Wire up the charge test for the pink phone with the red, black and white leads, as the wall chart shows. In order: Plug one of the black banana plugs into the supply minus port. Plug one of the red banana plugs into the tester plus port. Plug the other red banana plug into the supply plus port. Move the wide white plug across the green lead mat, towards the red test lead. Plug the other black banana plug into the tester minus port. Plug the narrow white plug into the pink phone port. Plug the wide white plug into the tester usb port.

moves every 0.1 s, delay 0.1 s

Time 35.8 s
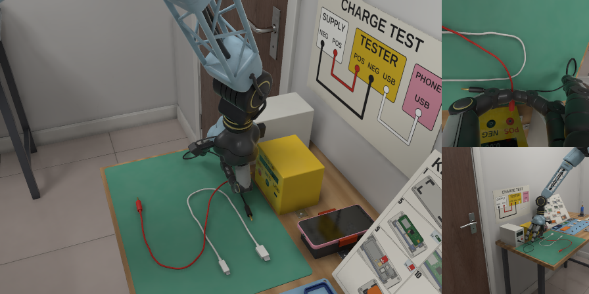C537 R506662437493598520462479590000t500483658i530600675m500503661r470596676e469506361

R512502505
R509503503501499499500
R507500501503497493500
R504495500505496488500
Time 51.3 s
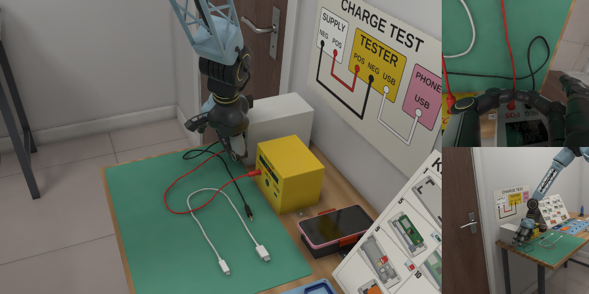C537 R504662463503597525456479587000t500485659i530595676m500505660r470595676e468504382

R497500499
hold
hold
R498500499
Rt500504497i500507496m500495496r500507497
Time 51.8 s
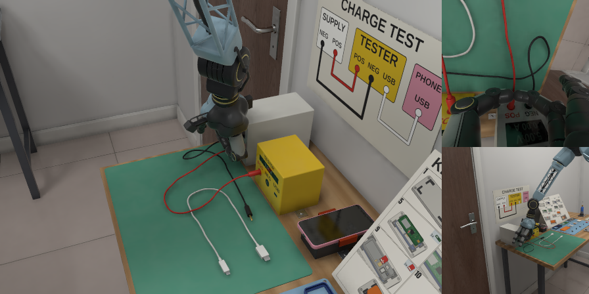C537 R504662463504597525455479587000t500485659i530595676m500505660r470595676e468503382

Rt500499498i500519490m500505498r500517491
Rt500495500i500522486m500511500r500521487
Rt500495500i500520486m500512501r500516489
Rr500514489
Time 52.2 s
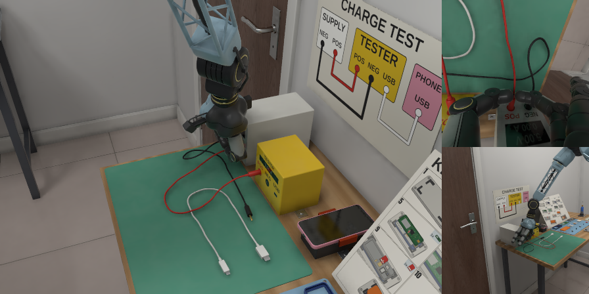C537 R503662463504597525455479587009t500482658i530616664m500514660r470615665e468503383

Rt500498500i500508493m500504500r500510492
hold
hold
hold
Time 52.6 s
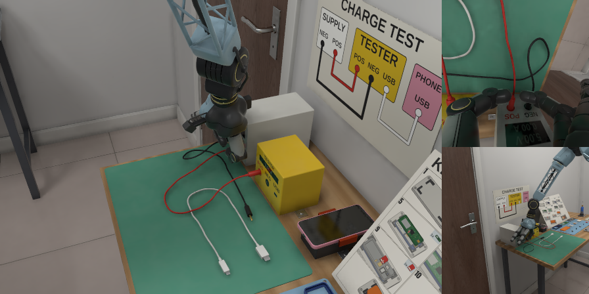C537 R503662463504597525455479587014t500480658i530624657m500518660r470625657e468503383

R495490498t500498500m500501500
R488482495500499500500t500495500m500505500e491485489
R474479487499493501500t500493500m500507500
R467485478498487502500
R478492470497480503500m500503500
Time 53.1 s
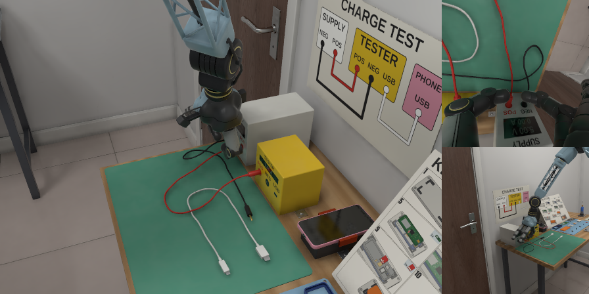C537 R496656460502597524451480585024t500476658i530624657m500523660r470625657e464497376

R494497465497476503500
R506500462496474504500
R511501458496471504500
R516500454495467504500
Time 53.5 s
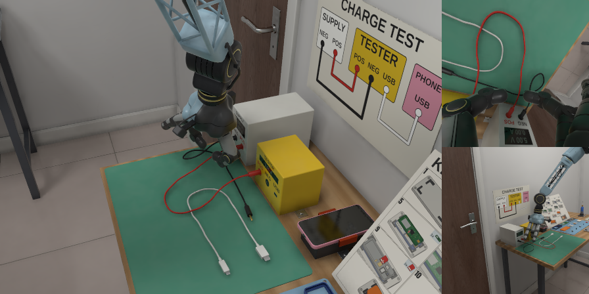C537 R493654448493598520429481568028t500474658i530624657m500525660r470625657e466501362

R520501447493463504500
R522501443492460503500
R522501442492459502500
R522500441492459501500e501512479
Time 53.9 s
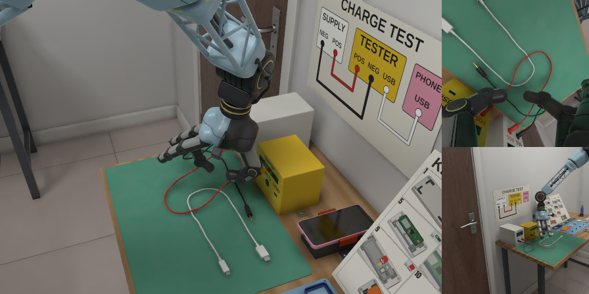C537 R500654425482598504404482521028t500474658i530624657m500525660r470625657e469512344

R523500441492459499500e498506482
R523500442492459498500e496501485
R524505446492460496500e495498487
R526513452494462493500
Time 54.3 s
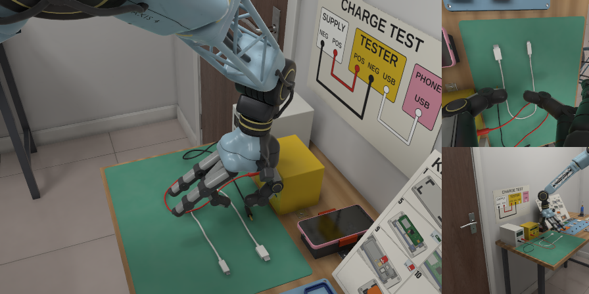C537 R508654404485598488405483473028t500474658i530624657m500525660r470625657e468513338

R525521468497469491500
R520525486500480491500
R513521500502490493500
R507512503
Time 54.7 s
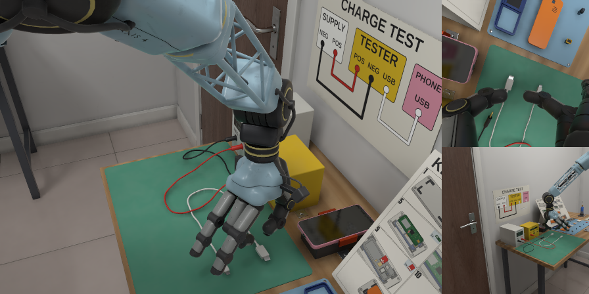C537 R518661390502598481423489437028t500473658i530624657m500525660r470625657e467515333

hold
hold
hold
R499508500
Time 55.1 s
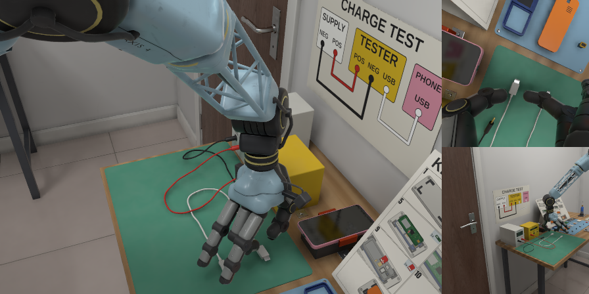C537 R520664391506598482425493434028t500473658i530624657m500525660r470625657e468516334

R498515501500501500500e506511500
R498518501e507514500
R499514500
R500511500
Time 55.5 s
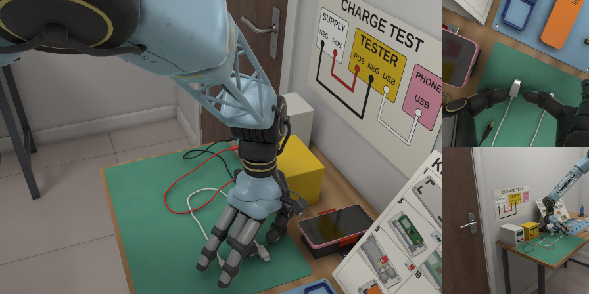C537 R519669391506598482424493435028t500473658i530624657m500525660r470625657e470519334

R500509500
R500506500
hold
hold
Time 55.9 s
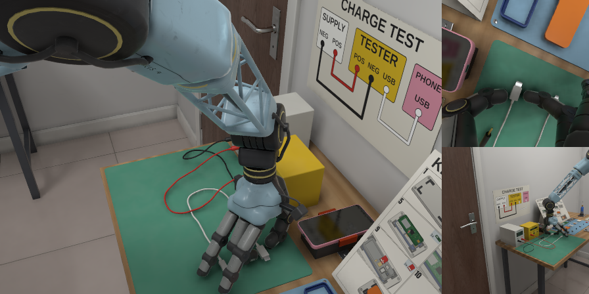C537 R520672391506598482424493435027t500474657i530624657m500525660r470625657e471521334

Rt500504501m500497500
Rt500505501m500495500
hold
Rt500504501m500495500
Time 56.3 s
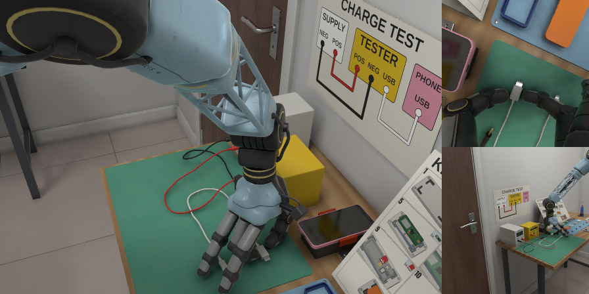C537 R520672392506598483424494435022t500476657i530624657m500521660r470625657e471521334

Rm500495500
Rm500495500
Rt500503501m500495500
Rm500499500
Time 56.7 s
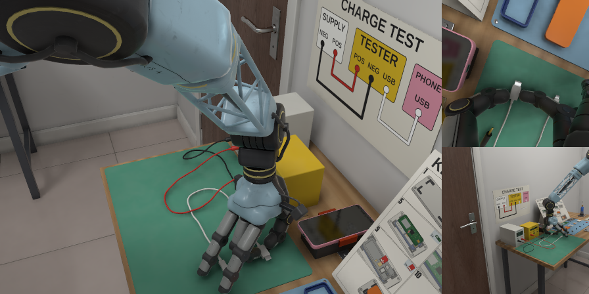C537 R520672392506598483424494435015t500478657i530624657m500516660r470625657e471521334

Rt500499500i500500501m500498499r500499501
Rt500501499i500498503m500496497r500496503
R498499499499502500500i500494505m500495497r500494505
R499490499500505500500t500503500i500493506r500493506
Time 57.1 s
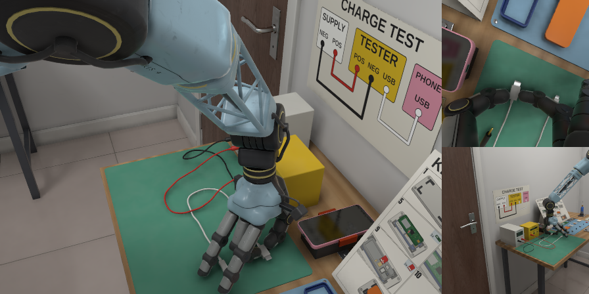C537 R520672391506598483424494435014t500478657i530624657m500515659r470622659e471521334

R496481500500509500500i500495504m500497499r500492506
R492476501500513501500t500503499i500499501m500497499r500492506
R482481502500517501500t500504499i500499501m500495499r500493505e492484501
R470489503500520500500i500498501m500494498r500492505e492485501
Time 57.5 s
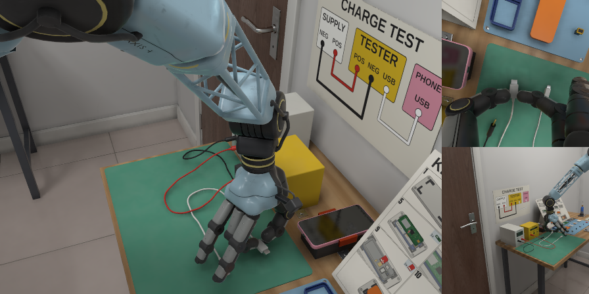C537 R516664392503598482414493450010t500479657i530614666m500513659r470612667e468515335

R461497503500522500500t500505498i500497502m500493497r500492505e493486504
R458499504500523500500t500506498i500496503m500492497r500492505e494486506
R458500505500523501500i500493504r500492505e495488506
R458500504500523501500i500495503m500492496r500493504e495488505
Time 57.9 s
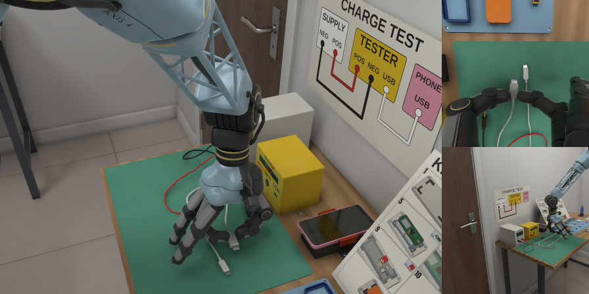C537 R502663393499598482403494475009t500480658i530611668m500512660r470604672e466510336

R458500504500522501500e495489505
R458500504500522501500i500495503e494488505
R458500505500523501500r500498501e494489506
R458500504500523501500e494489506
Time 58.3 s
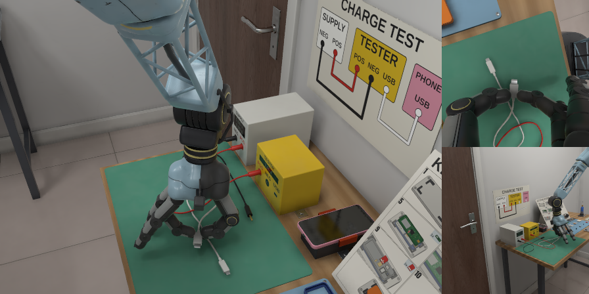C537 R485663395493598483400494506009t500480658i530604672m500512660r470599675e464505339

R459501504500523500500e495490505
R461503503500522500500e496492505
R469508503500520501500e500498505
R481514502501516501500
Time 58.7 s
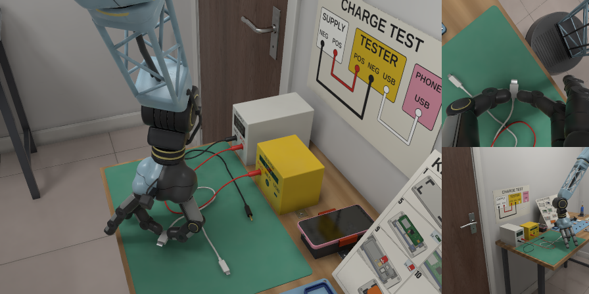C537 R467664396487598486409494540009t500480658i530602674m500512660r470598675e461500342

R492519501501512501500
R498519500500509501500
R500514500500506500500
R500510501500504499500
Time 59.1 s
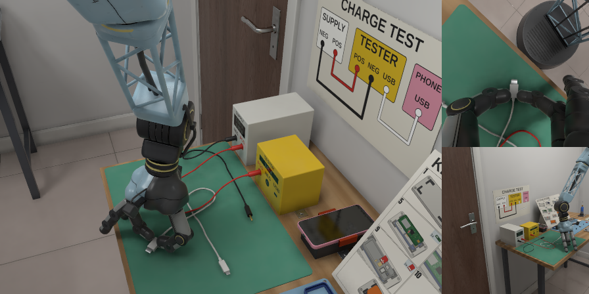C537 R465670396483598490415491551009t500480658i530602674m500513660r470600674e464505341

hold
hold
hold
Rt500504498i500499500m500494497
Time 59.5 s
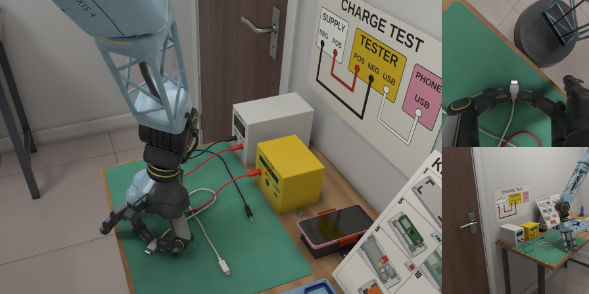C537 R465670396482598492415489552009t500480658i530602674m500513660r470600674e464506339

Rt500501499m500498499r500499500
Rt500499500i500501500m500501500r500500501
Rr500500501
Rt500498500m500501500r500499500
Rm500502500r500499500
Rt500496500i500499500m500504500
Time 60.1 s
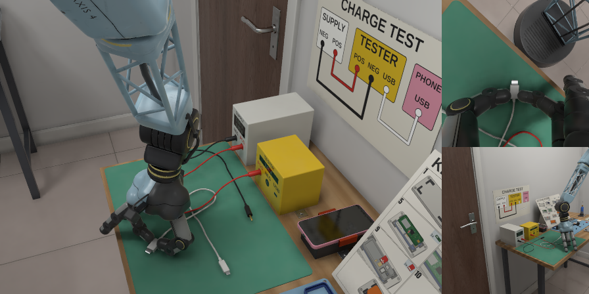C537 R465670396482598493415488552011t500480658i530602674m500514660r470601674e464506339

Rt500494500i500507495m500510500r500506496
Ri500509494r500513492
Rt500497500i500513491m500506500r500517489
Rt500499501i500514490m500502500r500518487
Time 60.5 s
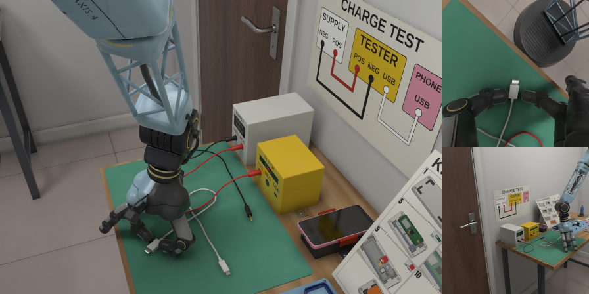C537 R465671397483598492416490553025t500475657i530608670m500523660r470609668e465506341

Ri500513490r500517486
Rt500500502i500509492r500508493
Ri500505495r500502498
Rt500500502
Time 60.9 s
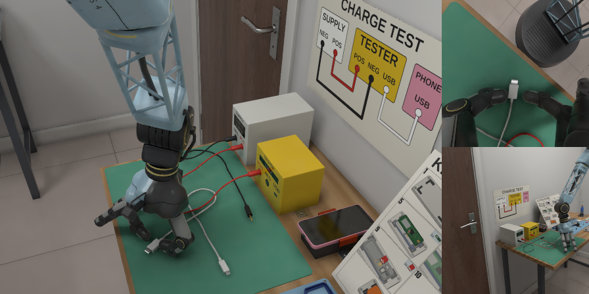C537 R465671397485598490416493554026t500474657i530621660m500524660r470626655e465505344

Rr500499501
hold
Ri500501500
R500498500
R500490500
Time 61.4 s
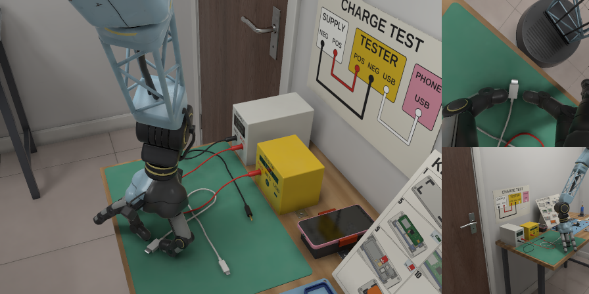C537 R465671397485598489416493554026t500474658i530625657m500524660r470625657e465505344

R503480499499499499500
R507473496497500496500
R510471494496500494500t500500499e481472505
R510474494496500494500
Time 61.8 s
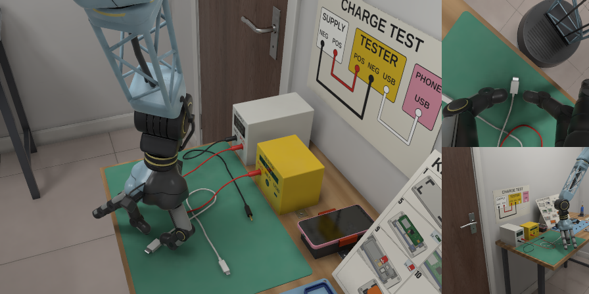C537 R466665396488598488416496554026t500474659i530625657m500524660r470624657e460498345

R507481495497500496500
hold
R501498499
hold
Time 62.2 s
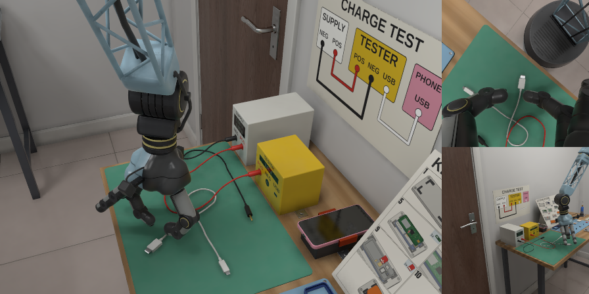C537 R469657394493598484416503554026t500474658i530625657m500524660r470624657e455491346

hold
R502496502501512498500t500502500m500498500
R505492504502525497500t500501500
R508492506503537496500t500503499i500498502m500496498r500497503
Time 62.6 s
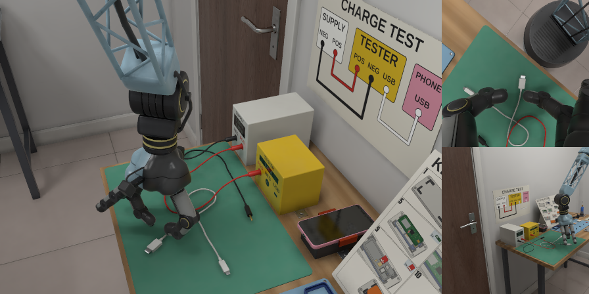C537 R470656394493599485422504562025t500475658i530625657m500523660r470624657e453489346

R511495507503543495500t500502500i500499500m500498500r500501500e494493502
R512498509503546495500t500501499m500498499r500500501
R513499509503547494500t500500501i500501499m500500501r500501499
R513500509502547494500t500500499m500499500
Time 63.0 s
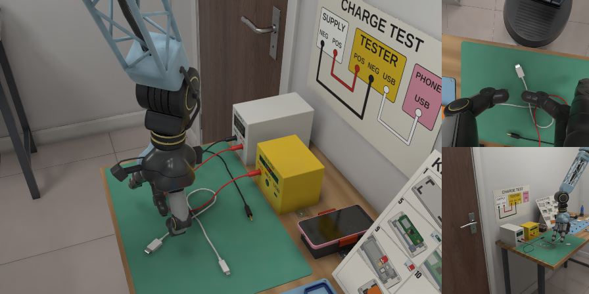C537 R474654397493599492463505593021t500476658i530621660m500520659r470625657e452487348

R513500509501547493500t500502499i500502498m500496499r500497502
R513500508500547494500t500501500i500504496m500500501r500500499
R513499509499547494500i500504496m500501501r500501499
R513499509497547494500i500505496e497493539
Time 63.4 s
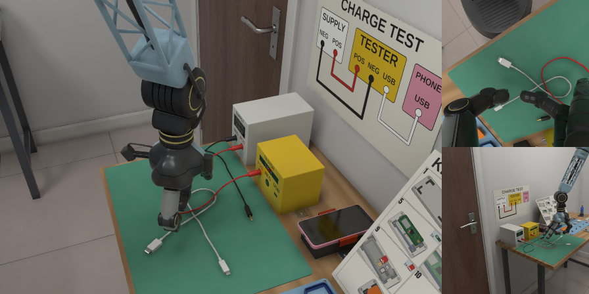C537 R480654401498600496536504593018t500477657i530620661m500519660r470623658e450482363

R515500509495547495500i500503497e499497540
R517500509491546500500i500504496
R520502509489543506500i500502498
R521502509489534512500
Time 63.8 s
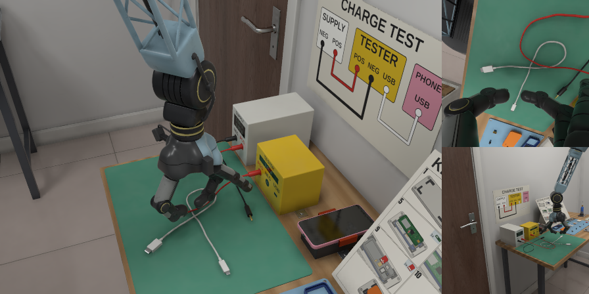C537 R486654404496599488586509551020t500477658i530624657m500520660r470625657e452484376

R518503507491524515500
R511501504495513511500
hold
hold
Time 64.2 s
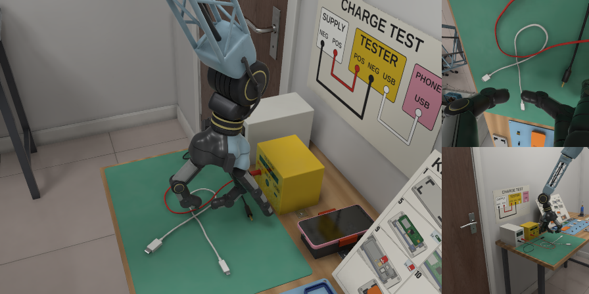C537 R492655407476596482594527522020t500477658i530625656m500520660r470625657e460492376

hold
hold
hold
R499510501
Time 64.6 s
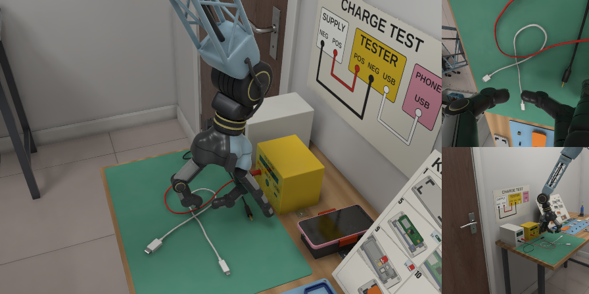C537 R492655407476595482594528522020t500477658i530625656m500520660r470625657e460492376

R498519502
R497524502
R497519501
R490511496e504505500
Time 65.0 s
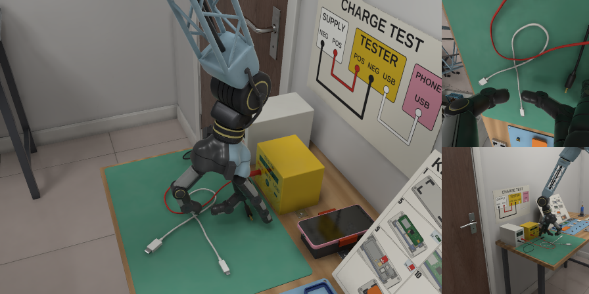C537 R491662407476595482593528522020t500477658i530625656m500520660r470625657e464497379

R484504491e497496496
R478500488i500498502e494492496
R478500489i500497503e494492498
R479500490i500497503e494493498
